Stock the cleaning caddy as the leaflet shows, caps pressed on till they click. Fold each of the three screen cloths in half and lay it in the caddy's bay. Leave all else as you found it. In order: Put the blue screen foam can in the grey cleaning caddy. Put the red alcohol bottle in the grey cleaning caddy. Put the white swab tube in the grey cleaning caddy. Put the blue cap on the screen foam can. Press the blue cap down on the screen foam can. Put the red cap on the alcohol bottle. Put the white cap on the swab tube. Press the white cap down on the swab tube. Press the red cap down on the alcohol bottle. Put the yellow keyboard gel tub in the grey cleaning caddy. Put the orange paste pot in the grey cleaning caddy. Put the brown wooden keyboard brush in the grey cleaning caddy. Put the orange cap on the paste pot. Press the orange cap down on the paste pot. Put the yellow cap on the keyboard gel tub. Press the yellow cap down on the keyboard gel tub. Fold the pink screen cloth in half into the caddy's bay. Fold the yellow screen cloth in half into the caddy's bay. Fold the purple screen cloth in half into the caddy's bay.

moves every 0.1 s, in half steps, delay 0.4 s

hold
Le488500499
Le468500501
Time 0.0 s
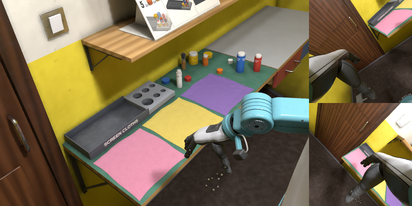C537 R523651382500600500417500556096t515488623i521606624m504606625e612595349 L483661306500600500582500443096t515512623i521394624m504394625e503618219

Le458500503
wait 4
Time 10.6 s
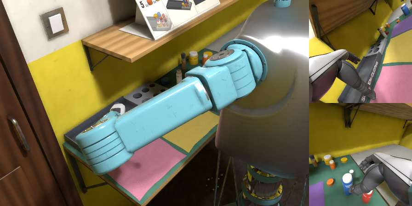C537 R606669577440580505504497600066t515506625i521587626m504588625e673632488 L455674453496593537509537408096t515512623i521394624m504394625e467602353

hold
Re500510502 L500502500e498504498
L500502500e498504500
R500504500
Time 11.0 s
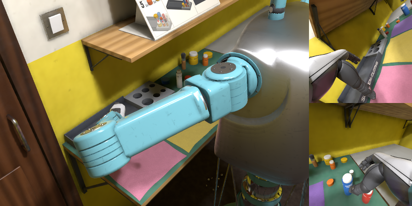C537 R606669577440580505504497600066t515506625i521587626m504588625e674637489 L455674453496593537509537408096t515512623i521394624m504394625e465603352

hold
hold
hold
hold
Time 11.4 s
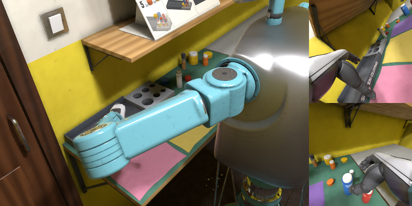C537 R606669577440580505504497600066t515506625i521587626m504588625e674640490 L456675453496593537509537408096t515512623i521394624m504394625e465604351

R498504500t500501500m500499500
R494510501t500506500i500498500m500498500
R488518501t500501500i500501500m500499500
R484524502t500506500i500497500m500498500
R478528500t500499500i500499500
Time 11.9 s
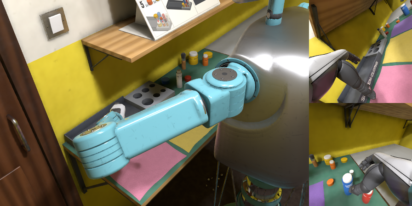C537 R606669577440580505504497600066t515506625i521587626m504588625e674640490 L455675453497593537509537408096t515512623i521394624m504394625e465603351

R476532501t500503500
R474534501t500510499i500494499m500496499
R474536501t500499500i500501500m500499500
R478532500t500504500i500497500m500497500
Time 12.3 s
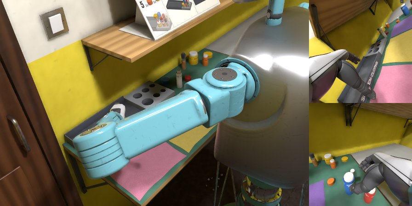C537 R603672577440580505504497600062t515509625i521586626m504586625e673642490 L455675453497593537509537408096t515512623i521394624m504394625e465604351

R480526502t500495500i500501500m500499500
R486518502t500498500i500499500m500499500
R492512501
R496506500
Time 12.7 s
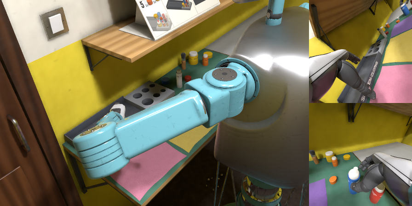C537 R598679578440580505504497600052t515516624i521582625m504583625e669646491 L455675453497593537509537408096t515512623i521394624m504394625e465604351

hold
hold
hold
hold
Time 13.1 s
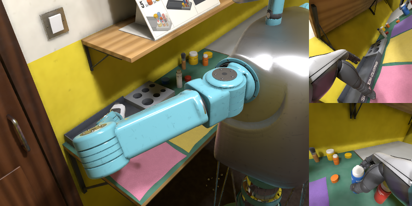C537 R595683578440580505504497600056t515512624i521583626m504582625e667649492 L455675453497593537509537408096t515512623i521394624m504394625e465604351

hold
hold
R502500500
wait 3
R500500498
Rt500502500i500498500m500497500
